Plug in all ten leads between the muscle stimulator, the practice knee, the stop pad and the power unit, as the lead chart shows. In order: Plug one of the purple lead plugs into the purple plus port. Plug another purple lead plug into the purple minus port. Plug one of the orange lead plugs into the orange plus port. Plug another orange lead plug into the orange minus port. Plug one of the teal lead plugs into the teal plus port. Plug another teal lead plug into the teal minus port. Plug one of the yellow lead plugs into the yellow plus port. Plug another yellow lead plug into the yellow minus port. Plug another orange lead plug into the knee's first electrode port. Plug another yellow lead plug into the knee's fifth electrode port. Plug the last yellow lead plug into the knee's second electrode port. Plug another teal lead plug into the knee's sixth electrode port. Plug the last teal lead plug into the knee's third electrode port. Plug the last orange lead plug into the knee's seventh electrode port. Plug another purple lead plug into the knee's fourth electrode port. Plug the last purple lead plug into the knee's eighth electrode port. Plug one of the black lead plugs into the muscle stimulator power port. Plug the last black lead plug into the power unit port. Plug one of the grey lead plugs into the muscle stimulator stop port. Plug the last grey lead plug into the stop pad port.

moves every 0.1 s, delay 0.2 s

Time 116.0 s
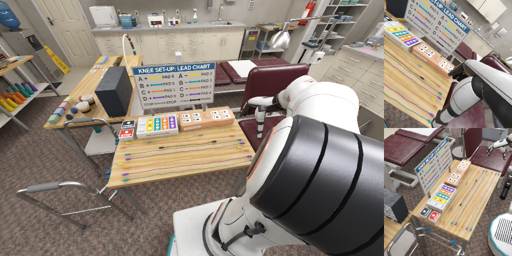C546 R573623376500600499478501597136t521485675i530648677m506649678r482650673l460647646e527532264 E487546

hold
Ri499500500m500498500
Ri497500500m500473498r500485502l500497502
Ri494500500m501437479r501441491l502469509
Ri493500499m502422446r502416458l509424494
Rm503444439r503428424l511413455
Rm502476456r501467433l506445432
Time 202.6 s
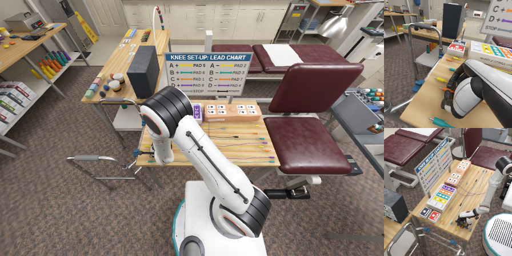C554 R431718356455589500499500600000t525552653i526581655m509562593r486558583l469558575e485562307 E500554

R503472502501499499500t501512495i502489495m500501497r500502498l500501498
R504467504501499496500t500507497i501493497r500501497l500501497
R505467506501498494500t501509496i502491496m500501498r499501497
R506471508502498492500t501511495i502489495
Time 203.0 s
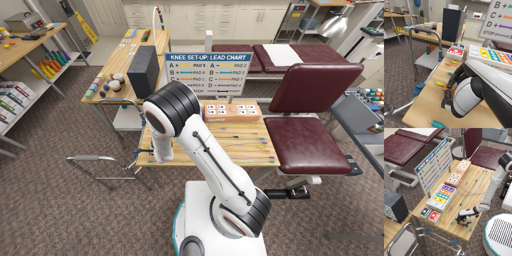C554 R431709357456590500499499600000t525554653i526580655m509563591r486560581l469559574e488557304 E500554

R507476509502498491500t501513494i502488494
R507481509502498491500t502515492i503486492
R507484510503498491500t502517491i503484491
R508486510503498491500t502518491
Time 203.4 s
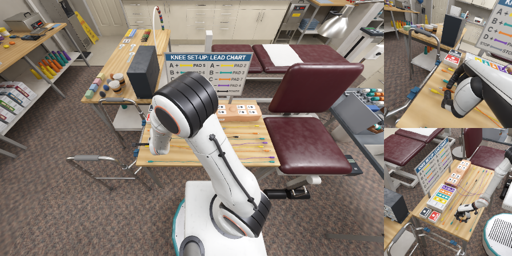C554 R434698361467594502496497600000t525554654i526580656m509564589r485561579l469559572e496548298 E500554

R508486511502498491500t502519490i503482490
R509487512502498491500t502517492i503484492m500500499
R510488513503498490500t503519490i504482490
R511488515503497489500t502516492i502485491r500501499
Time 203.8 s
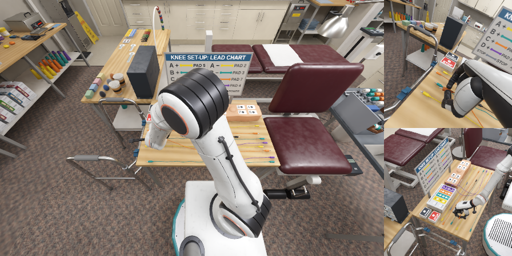C554 R438692366479598504492494600000t525554654i527580656m509564589r485561579l469559572e500544295 E500554

R512488517504497489500t502515492i503486492
R514488520504497487500t501512494i502488494
R516489522504497485500t501511495i502489495
R518489525505496484500t502513493i503487493
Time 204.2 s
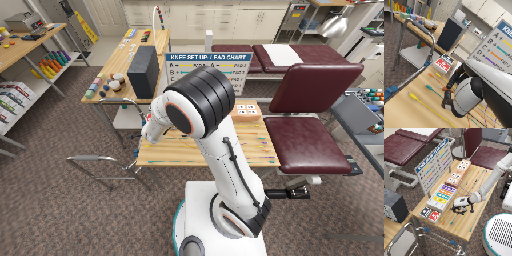C554 R444687373495600508487491599000t525554654i526579656m509564588r486561579l469559572e502543294 E500554

R520490527505496483500t502515492i503486492
R520492528505496483500t502517491i503484491
R520494528505496482500t503519490i503482489
R521494529506496482500
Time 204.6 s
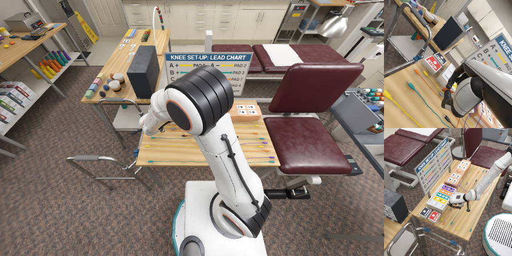C554 R453683385518597515479489597000t525554654i527579656m509564588r486561579l469559572e502544297 E500554

R521495529506496482500
R521496529506496482500
R521497529506496482500
R521498529506496482500
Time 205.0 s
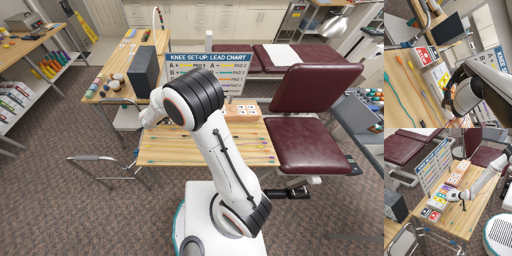C554 R463681398542588523470489595000t525554654i526579656m509564588r486561579l469559572e500548302 E500554

R520499529506496483500
R521500529506496483500
R522501529507495482500
R521502529507495483500
